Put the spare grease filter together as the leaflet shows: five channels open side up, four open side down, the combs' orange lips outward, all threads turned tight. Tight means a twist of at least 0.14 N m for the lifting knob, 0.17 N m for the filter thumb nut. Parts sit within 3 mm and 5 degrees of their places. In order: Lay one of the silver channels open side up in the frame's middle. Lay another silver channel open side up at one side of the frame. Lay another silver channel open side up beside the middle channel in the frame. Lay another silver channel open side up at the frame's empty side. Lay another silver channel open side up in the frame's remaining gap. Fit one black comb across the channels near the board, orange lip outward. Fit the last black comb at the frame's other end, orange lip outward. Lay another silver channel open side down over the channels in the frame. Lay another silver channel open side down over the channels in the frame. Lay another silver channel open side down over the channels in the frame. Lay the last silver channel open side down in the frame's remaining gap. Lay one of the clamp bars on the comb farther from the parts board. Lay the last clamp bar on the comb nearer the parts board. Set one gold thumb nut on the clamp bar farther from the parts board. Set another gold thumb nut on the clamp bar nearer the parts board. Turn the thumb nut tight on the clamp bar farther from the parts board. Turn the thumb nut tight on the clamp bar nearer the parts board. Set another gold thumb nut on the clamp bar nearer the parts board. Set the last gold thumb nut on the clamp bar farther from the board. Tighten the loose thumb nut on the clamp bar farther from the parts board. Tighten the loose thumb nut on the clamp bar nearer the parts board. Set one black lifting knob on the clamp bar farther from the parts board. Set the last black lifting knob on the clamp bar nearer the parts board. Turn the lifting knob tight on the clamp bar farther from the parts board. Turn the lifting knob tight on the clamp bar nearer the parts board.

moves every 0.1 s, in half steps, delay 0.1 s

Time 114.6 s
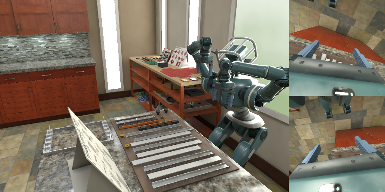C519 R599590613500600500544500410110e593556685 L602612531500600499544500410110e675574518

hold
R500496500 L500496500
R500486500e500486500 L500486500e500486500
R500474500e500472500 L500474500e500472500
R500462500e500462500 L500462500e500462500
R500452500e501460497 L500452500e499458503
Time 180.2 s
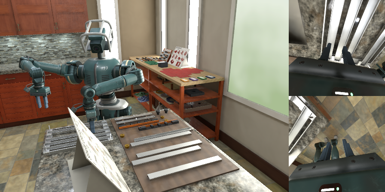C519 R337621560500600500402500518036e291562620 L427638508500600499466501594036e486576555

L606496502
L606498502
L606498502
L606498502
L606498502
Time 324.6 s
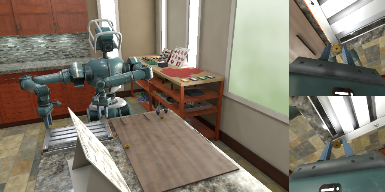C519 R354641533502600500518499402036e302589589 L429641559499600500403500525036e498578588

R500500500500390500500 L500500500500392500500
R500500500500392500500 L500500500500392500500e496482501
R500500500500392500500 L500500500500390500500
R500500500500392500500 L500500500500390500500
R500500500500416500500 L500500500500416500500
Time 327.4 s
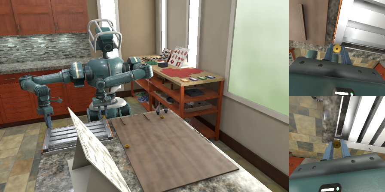C519 R354641533502600500561499421023e302589589 L429641559499600499402499478023e498576588

R502500499500608500500 L499500498500608500500
R502498499500608500500 L499500498499608498500
R502498499502608499500 L497500499499608498500
R502498499502608499500 L497500499500608500500
R502498499500610500500 L497498499500610500500
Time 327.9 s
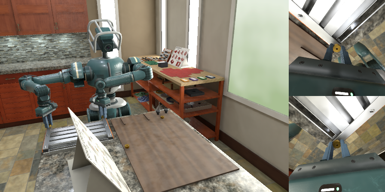C519 R354641533502600500466500406023e302589589 L429641559500600500429500571023e498579588

R502498499500610500500 L498498501500610500500
R502498499500608500500 L498498501500608500500
R502498499500608500500 L498498501500608500500
R502498499500608500500 L498498501500608500500
R502498499500608500500 L498498501500610500500
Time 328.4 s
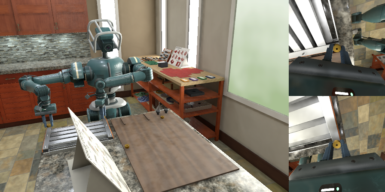C519 R354641533501600500402501479023e302589589 L429641559500600499522501597023e498581588

R502498499500608500500 L498498501500610500500
R502498499500608500500 L498498501500608500500
R502498499500610500500 L498498501500608500500
R502498499500608500500 L498498501500608500500
R500498500500608500500 L498498501500610500500
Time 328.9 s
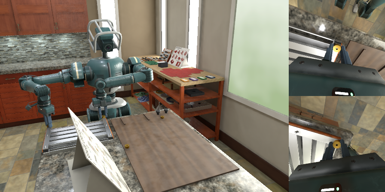C519 R354641533501600500430501572023e302589589 L429642559499600499594501533023e499582588

R500498500500608500500 L498498501500610500500
R500498500502610499500 L498498501499608498500
R502498499502610499500 L498498501499608498500
R500498500500608500500 L498498501499608498500
R500498500500584500500 L500498500500586500500
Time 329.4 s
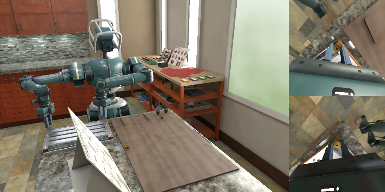C519 R354641533501600500523500597023e302589589 L429642559499600499579500438023e499583588

R500498500500542500500 L500498500500542500500
hold
hold
L500498500500500500500
hold
hold
R500496500
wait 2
R500496500499500498513 L500498500500500500513
hold
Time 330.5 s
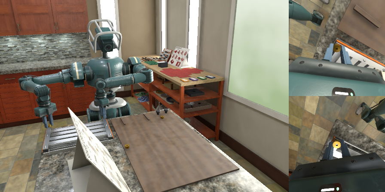C519 R354641533502600500549499587023e302589589 L429642559499600499558500418023e499583588

hold
hold
R500502500501476502500 L500500500500478500500
R501500502501436502500 L500500500500436500500
R501500502500406500500 L500500500500406500500
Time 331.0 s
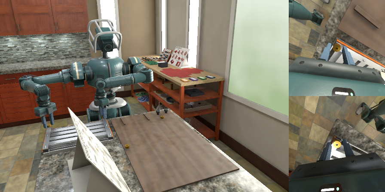C519 R354641533502600500543499590036e302589589 L429641559499600499563500422036e499583588

R500500500500396500500 L500500500500396500500
R500500500500394500500 L498500501500394500500
R500500500500394500500 L500500500500394500500
R500502500500394500500 L500500500500394500500
R500500500499394498500 L500500500501394502500
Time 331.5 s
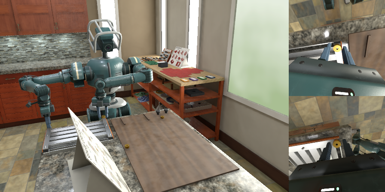C519 R354641533502600500454501589036e302590589 L429641559500600499600500504036e498583587

R500500500499394498500 L500500500501394502500
R500500500498394501500 L502500499500394500500
R500500500498394501500 L500500500500394500500
R500500500500394500500 L500500500500394500500
R500500500500396500500 L500500500500394500500
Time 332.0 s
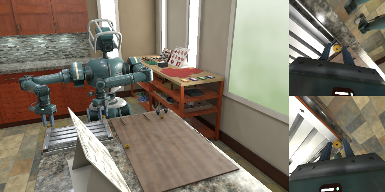C519 R354641533502600500401502510036e302590589 L429641559500600500552500585036e498582587

R500500500500394500500 L500500500500394500500
R500500500499394498500 L500500500500394500500
R500500500499394498500 L500500500500394500500
R500500500498394501500 L500500500498394501500
R500500500498394501500 L500500500498396501500
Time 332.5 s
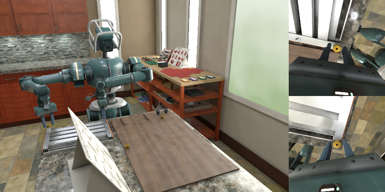C519 R354641533502600500436502423036e302590589 L429641559500600500458500591036e498581587

R500500500500394500500 L500500500500396500500
R500500500500396500500 L500500500500394500500
R500500500500396500500 L500500500500394500500
R500498500500394500500 L500500500500394500500
R500500500500394500500 L500500500500394500500
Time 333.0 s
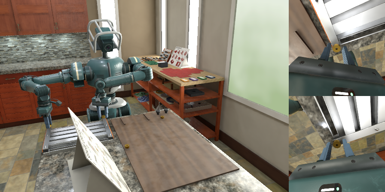C519 R354641533502600500528499404036e302590589 L429641559500600499401500516036e498580588

R500500500500394500500 L500500500500394500500
R500500500500418500500 L500500500500418500500
R500500500500460500500 L500500500500460500500
hold
hold
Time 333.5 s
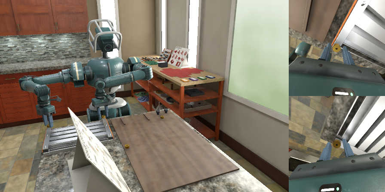C519 R354641533502600500587498450036e302590589 L429641559500600500418500443036e498578588

R500500500500500500500
hold
R500500500500500500464 L500500500500500500464
hold
hold
hold
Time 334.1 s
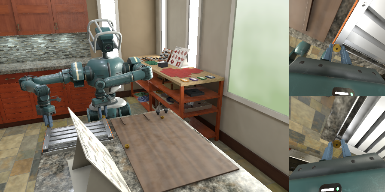C519 R354641533502600500587499451024e302590589 L429641559500600500418500442024e498578588

hold
hold
R500500500500524500500 L500500500499524503500
R500500500500566500500 L500500500501566502500
R500500500500596500500 L500500500500598500500
R500500500500606500500 L500500500500608500500
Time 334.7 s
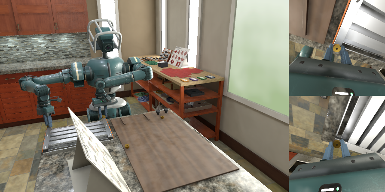C519 R354641533502600500574499433023e302590589 L429641559500600500408500462023e498579588

R500500500500606500500 L500500500500608500500
R500500500500606500500 L500500500500608500500
R500500500500606500500 L500498500500610500500
R500500500500608500500 L500498500500610500500
R500500500502608499500 L500498500500610500500
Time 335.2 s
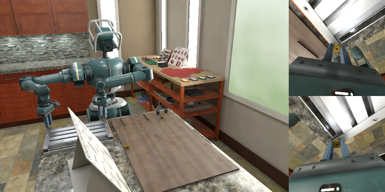C519 R354641533502600500485500401023e302590589 L429641559499600500418500558023e498581588

R500500500502606499500 L500498500500608500500
R500500500500606500500 L500498500499608498500
R501500502500606500500 L500498500499610498500
R501500502500608500500 L500498500500610500500
R501500502500608500500 L500498500500608500500
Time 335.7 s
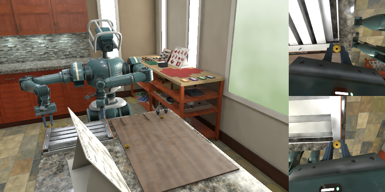C519 R354641533502600500409501458023e302590589 L429641559500600500506500600023e498582587

R501500502502606499500 L500498500500608500500
R501500502502606499500 L500498500500610500500
R501500502500608500500 L500498500500610500500
R501500502500608500500 L500498500500610500500
R501500502500606500500 L500498500500610500500
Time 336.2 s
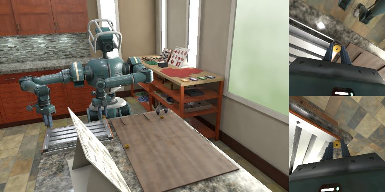C519 R354641533502600500416502554023e302590589 L429642559499600500588501548023e499583588

R500500500502608499500 L498498501500610500500
R500500500502610499500 L498498501499610498500
R500500500500610500500e499494498 L498498501499612498500
R500500500500584500500 L498500501500586500500
R500500500500542500500 L498500501500544500500
